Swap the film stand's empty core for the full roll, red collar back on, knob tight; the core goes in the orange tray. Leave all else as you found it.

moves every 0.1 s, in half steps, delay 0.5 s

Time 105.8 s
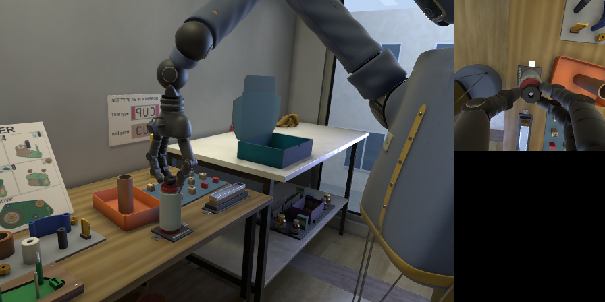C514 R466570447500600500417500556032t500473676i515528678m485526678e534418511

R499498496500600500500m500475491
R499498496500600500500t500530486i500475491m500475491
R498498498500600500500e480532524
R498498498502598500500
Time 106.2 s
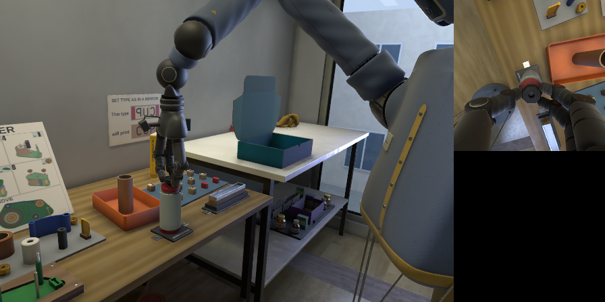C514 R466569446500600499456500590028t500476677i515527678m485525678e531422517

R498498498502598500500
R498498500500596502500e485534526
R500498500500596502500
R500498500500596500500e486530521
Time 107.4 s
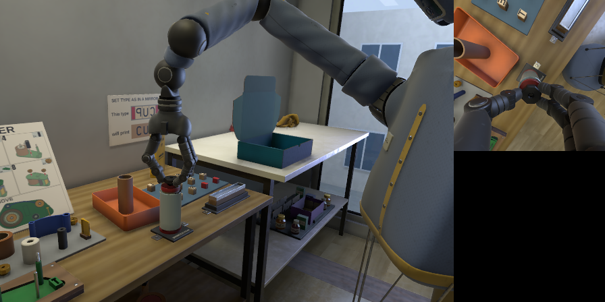C514 R465570447500600499597500478025t500477676i515525678m485523678e521442533

R504500499502596500500e490526512
R506498499502596500500
R506498499502594500500e490526510
R505500497500594500500
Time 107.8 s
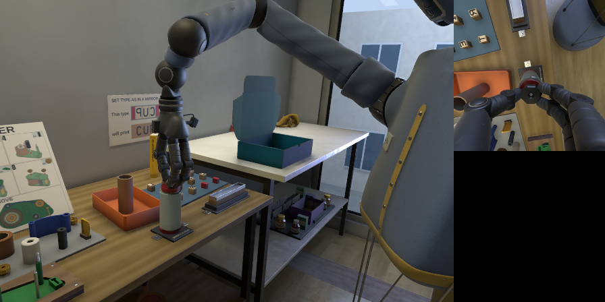C514 R465570448500600500557500418025t500476676i515525678m485523678e519447537

R505500497500596500500e489526508
R505500497502596500500
R505500495502596500500e489524504
R505500495500596498500
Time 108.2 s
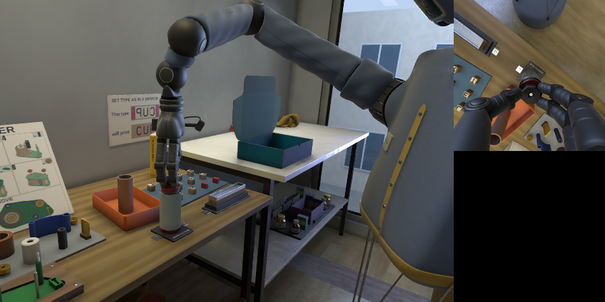C514 R466570448500600500486500401025t500477676i515525678m485523677e517453540

R505500495500590498500t500520492i500484495m500484495e494514501
R503500495502574500500t500505498i500496499m500496499e504482489
R503498495502552500500t500499500i500501500m500501500e509466484
R504500497500526498500t500498500i500502500m500502500
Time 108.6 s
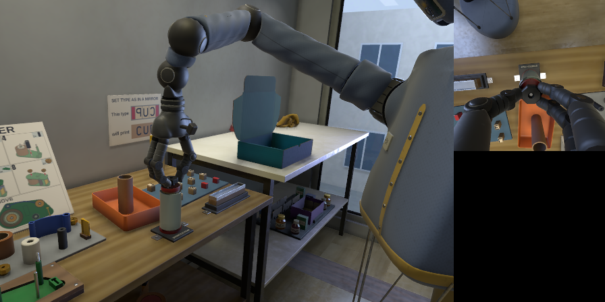C514 R466570448499600500423499436025t500476676i515525677m485523677e515457542

Rt500497500i500503500m500503500
R502500498500500500500t500494500i500505500m500505500
Rt500492500i500507500m500507500
Ri500507500m500508500
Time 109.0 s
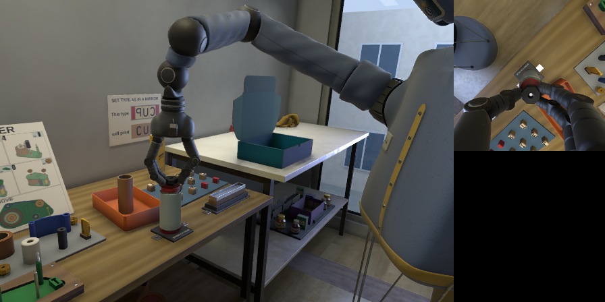C514 R466570447499600500400499492027t500476676i515526678m485524678e515458541

R502496498500496500500i500502500m500504500
R502496500500476500500m500501500e504492497
R502498500500450500500
R502498500500428500500e507484494
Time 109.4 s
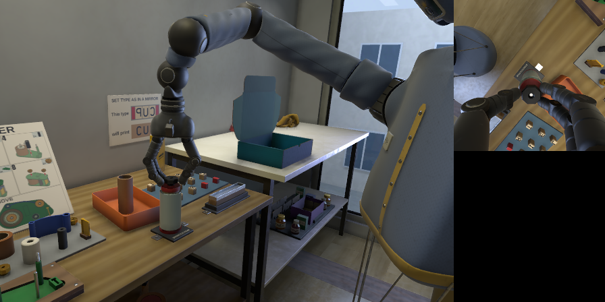C514 R467570447500600500400500500036t500471676i515530678m485528678e516456541

R500496500500414500500
R500496500500408500500e509480492
R498498500500404500500
R498498500500404500500e508478490
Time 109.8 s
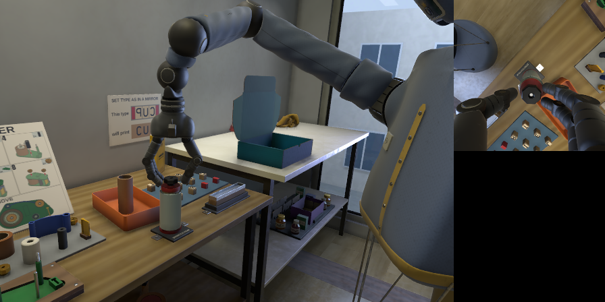C514 R467570448500600500401500486045t500466676i515534678m485534678e516455540

R498496498500406500500
R500496498500406500500e508478488
R500498498500406500500
R500498498500406500500e509478486
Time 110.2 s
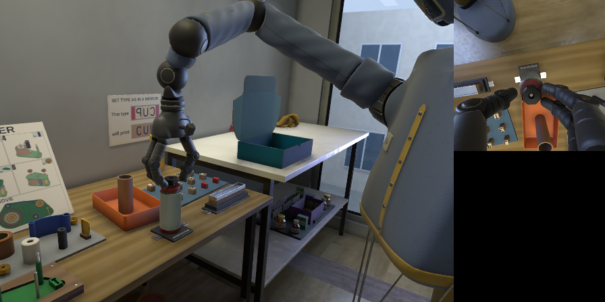C514 R466570448500600500430500428045t500466676i515533678m485533678e518450538

R498498498500406500500
R499496496498406500500e509476484
R499498496498406500500
R499496496500404502500
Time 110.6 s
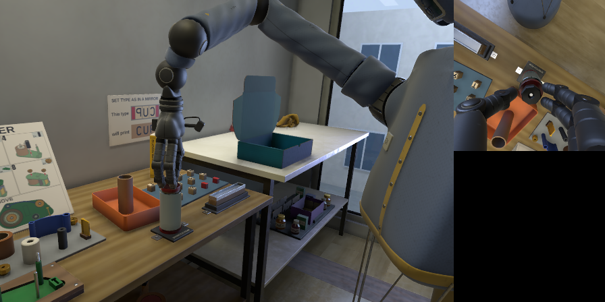C514 R466570448500600500496500400045t500466676i515533678m485533678e520445535

R501496496500402502500e511474475
R501496496500400500500
R501496496500400500500e511474475
R501498496500402500500
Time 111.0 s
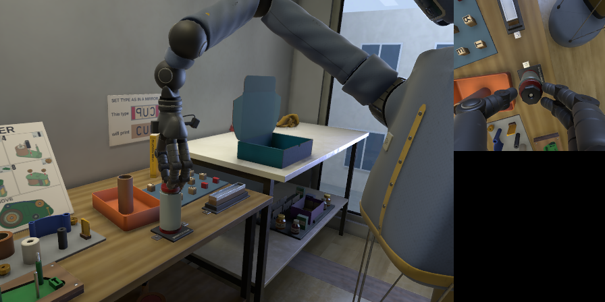C514 R465570448500600500564499423045t500466676i515533678m485533678e522439532

R501496496500402500500e511474473
R503498495498402500500
R505498495498402500500e513476473
R504498497500402502500
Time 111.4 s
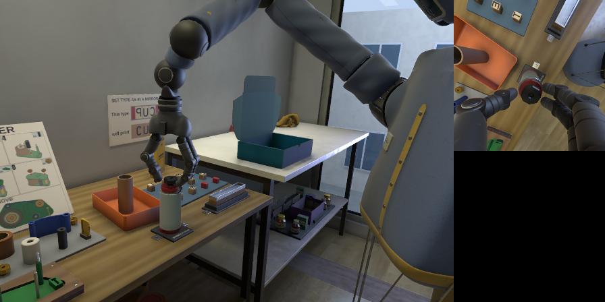C514 R465570447500600500599500488045t500466676i515533678m485533678e525433526

R503496495500402502500
R505496497500400500500e514476469
R504496499500402500500
R505496497500402500500
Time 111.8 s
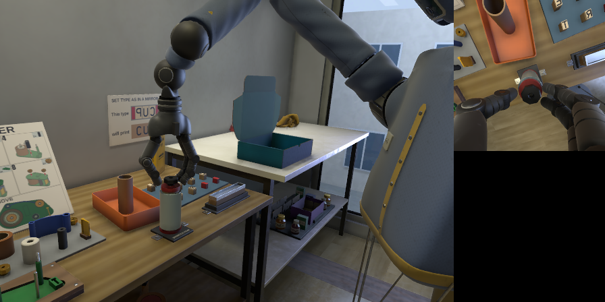C514 R465570446500600500580500559045t500466676i515533678m485533678e528426520

R506498499500402500500e514478467
R504498501500404500500t500503500i500496500m500496500
R504496499500418500500e497504505
R502496498500436500500t500504500i500496500m500496500e480528541
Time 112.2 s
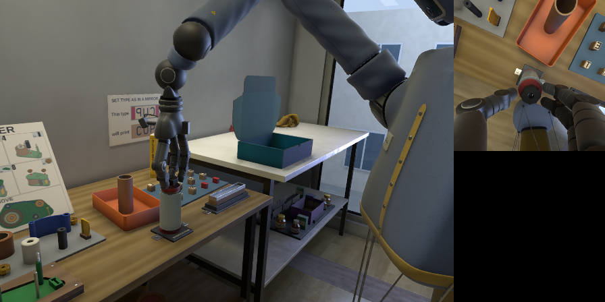C514 R466570446500600500517500599045t500466676i515533678m485533678e532420513

R500500500498464500500t500503500i500496500m500496500e478532543
Rt500503500i500501500m500496500e483524526
Rt500503500m500496500e490514510
R503496495502506500500t500503500m500496500
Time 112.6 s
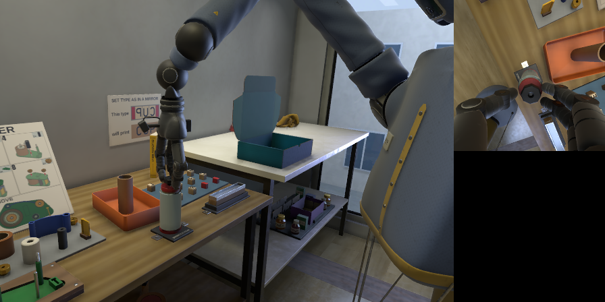C514 R466570446500600501446499584042t500467676i515532678m485532678e536414505

R502498498502528500500t500503501m500496500
R502498498500552500500t500503501m500501500
R500498498500576500500t500504501m500501500
R499498496500592500500t500505498i500495499m500495498
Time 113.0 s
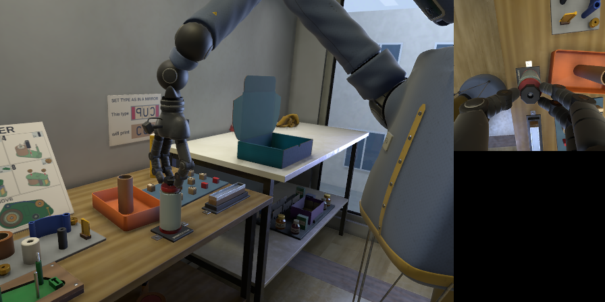C514 R466570447500600499429500570035t500471676i515529678m485527678e533419513

R497500496500598500500t500517493i500486496m500485495e478532525
R498500498500598500500t500528487i500477493m500476492
R498498498500598500500t500530485i500478492m500476491
R498498498502600500500i500478492m500475491e482532522
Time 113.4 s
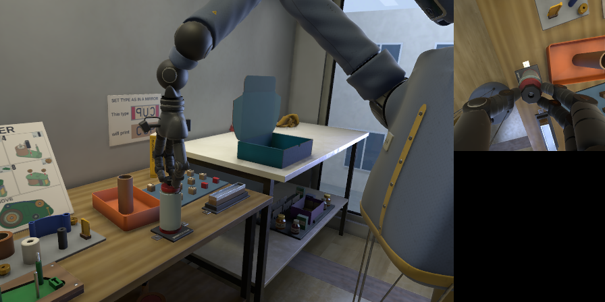C514 R466570446500600500451500587032t500474677i515531678m485526678e532421515

R498498498502600500500t500530486
R498498500500598500500
R498496502500598502500e484530524
R500498502502598500500
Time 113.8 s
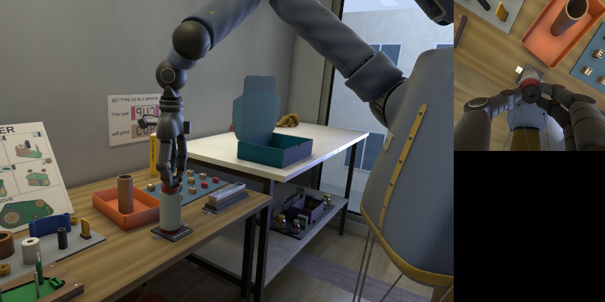C514 R466570446500600499524501597027t500476676i515527677m485524677e528427522

R500498502502598500500e486530519
R500498502500598500500
R502498502500596502500e488528521
R502498502502594500500
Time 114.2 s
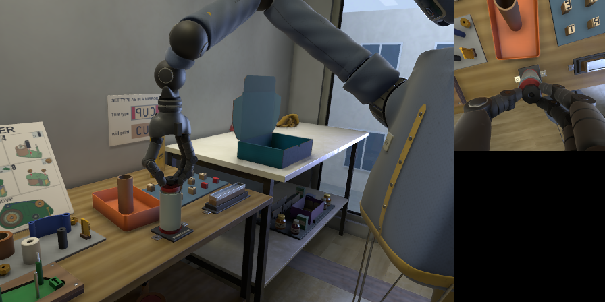C514 R465570446500600499584500554026t500477675i515527677m485523677e524435528

R504498501502594500500e489528515
R504498501500594500500
R506498501500594500500e489528516
R506498501502594500500
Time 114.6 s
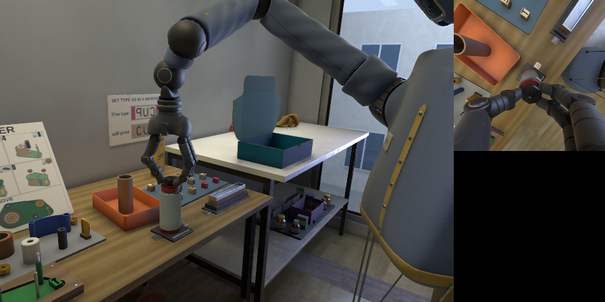C514 R465570447500600499598500481026t500477675i515527677m485524677e521441532

R506498499502594500500
R508498498502594500500e490526510
R508498498502594500500e491522508
R507498496500594500500e489526506
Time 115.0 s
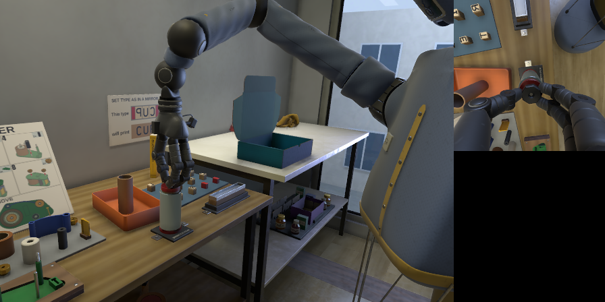C514 R465570448500600499561499421026t500477675i515527677m485523677e519447536

R507498496500594500500e489526508
R507498494500594498500e489526506
R507498494500594498500e489526504
R507498493502594500500e489526504
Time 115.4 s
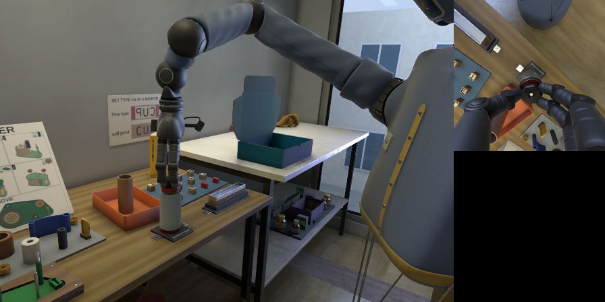C514 R465570448499600500493500400026t500477675i515527677m485524677e517452539

R505498493502592500500t500523490i500481494m500480493e490522502
R505498493500582498500t500509497i500493498m500492498e502488491
R503498493500564498500t500499500i500501500m500501500e514452481
R503498495500538500500t500498500i500502500m500502500e513462483
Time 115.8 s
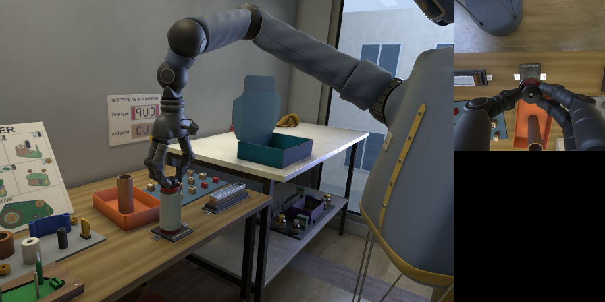C514 R466570448500600499428499430026t500477675i515527677m485523677e516456542

Rt500498500i500503500m500503500
Rt500497500i500504500m500503500
Rt500493500i500506500m500507500
Rt500492500
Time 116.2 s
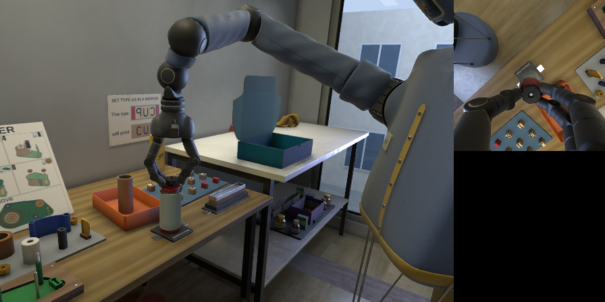C514 R466570448500600500401500489027t500476676i515527677m485524677e515458541

Rt500495501i500501501
R503498495
hold
hold
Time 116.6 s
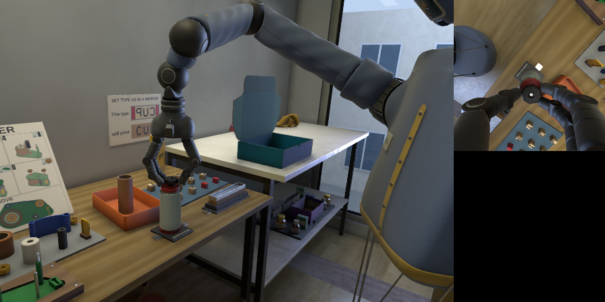C514 R467570448500600500400500500034t500472676i515531677m485528678e517452539

hold
R502496500500478500500t500499500
R502496500500452500500
R500496500500430500500e506482491
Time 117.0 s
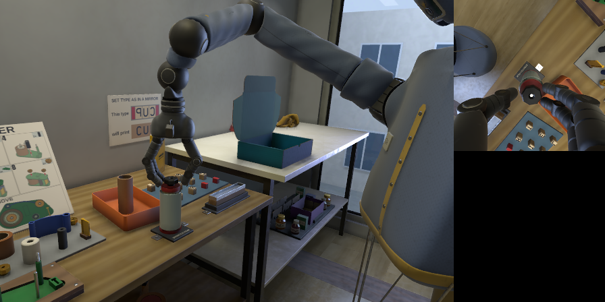C514 R467570447500600500400500499045t500466677i515533678m485533678e517452539

R500498500500414500500
R500498500500408500500e508478490
R500498502500408500500
R500496500500406500500e508478488
R498496500500406502500
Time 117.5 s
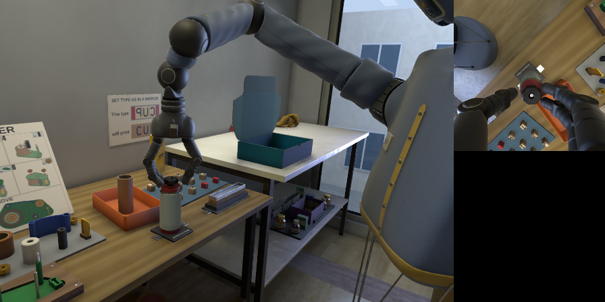C514 R467570447500600500402500481045t500466677i515533678m485533678e517452539

R498496498500404502500e509476484
R498498498500402500500
R497496496500402500500e509476482
R500498498500404500500
